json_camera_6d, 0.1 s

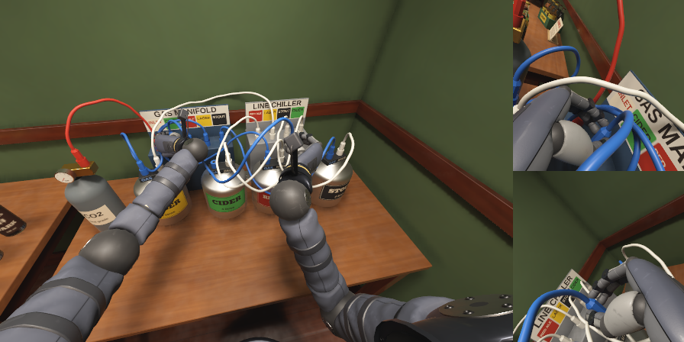R 98 -84 517, -31 -51 80, 95 -24 21, 12, tips 15 33 125, 24 60 125, 7 60 125, -10 43 56, -22 42 51. L -319 -133 719, -18 -37 91, 98 -13 15, 11, tips 16 -34 124, 23 -61 125, 6 -60 125, -10 -43 56, -22 -42 51. Base. Camera 682, 0 -74 -68
{"right": {"position": [0.098, -0.084, 0.517], "rotation": [-0.086, -0.826, -0.556, 0.947, -0.241, 0.211], "gripper": 0.012, "thumb": [0.015, 0.033, 0.125], "index": [0.024, 0.060, 0.125], "middle": [0.007, 0.060, 0.125], "ring": [-0.010, 0.043, 0.056], "little": [-0.022, 0.042, 0.051]}, "left": {"position": [-0.319, -0.133, 0.719], "rotation": [-0.061, -0.918, -0.391, 0.981, -0.128, 0.147], "gripper": 0.011, "thumb": [0.016, -0.034, 0.124], "index": [0.023, -0.061, 0.125], "middle": [0.006, -0.060, 0.125], "ring": [-0.010, -0.043, 0.056], "little": [-0.022, -0.042, 0.051]}, "base": [0.000, 0.000, 0.000]}

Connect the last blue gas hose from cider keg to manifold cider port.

{"right": {"position": [0.097, -0.084, 0.516], "rotation": [-0.086, -0.827, -0.556, 0.947, -0.241, 0.212], "gripper": 0.000, "thumb": [0.017, 0.048, 0.120], "index": [0.022, 0.053, 0.123], "middle": [0.006, 0.052, 0.121], "ring": [-0.011, 0.043, 0.056], "little": [-0.021, 0.042, 0.051]}, "left": {"position": [-0.319, -0.130, 0.722], "rotation": [-0.061, -0.918, -0.391, 0.981, -0.128, 0.146], "gripper": 0.000, "thumb": [0.017, -0.056, 0.116], "index": [0.022, -0.051, 0.121], "middle": [0.006, -0.049, 0.120], "ring": [-0.010, -0.043, 0.056], "little": [-0.021, -0.042, 0.051]}, "base": [0.000, 0.000, 0.000]}
